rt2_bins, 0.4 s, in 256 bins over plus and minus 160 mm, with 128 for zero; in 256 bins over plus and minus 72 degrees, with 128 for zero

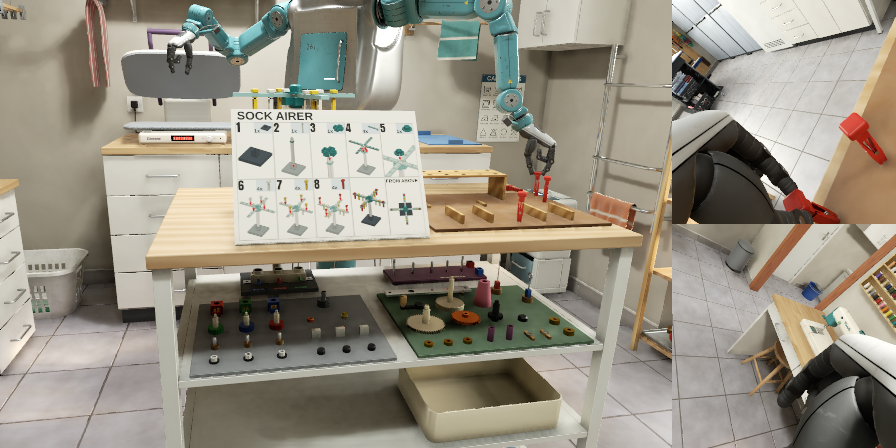R 377 -421 1235, 5 0 -100, 100 0 5, 27, tips 15 18 124, 15 76 125, 6 44 75. L -10 725 967, 0 0 -100, 33 -94 0, 7, tips 15 -30 124, 16 -60 125, 6 -45 63. Base. Camera 1550 1126 1208, -78 -57 -27, -59 80 2

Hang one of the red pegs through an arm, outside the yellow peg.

0 128 128 128 128 128 128 184 128 128 128 128 128 128 128 128 128 132 126 148 128 128 128 255 128 128 128 128 128 128 128 128 128 128 128 128
